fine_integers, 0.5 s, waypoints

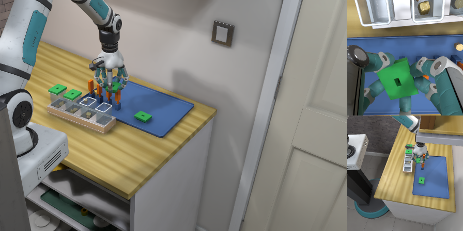R 611 7 133, 1 0 -100, 90 44 1, 45, tips 0 -36 146, 20 -4 145, 14 14 145, -20 29 145, -36 -12 147. Base. Camera -540 -639 894, 79 26 -56, 36 -93 8
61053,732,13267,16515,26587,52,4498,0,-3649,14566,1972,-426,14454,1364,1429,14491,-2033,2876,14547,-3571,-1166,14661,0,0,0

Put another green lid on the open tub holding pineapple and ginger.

52870,5330,13224,19534,24508,111,2992,0,-2726,14236,1050,-947,14134,118,1234,14071,-1396,1598,14045,-1852,-617,13974,7,-6,0
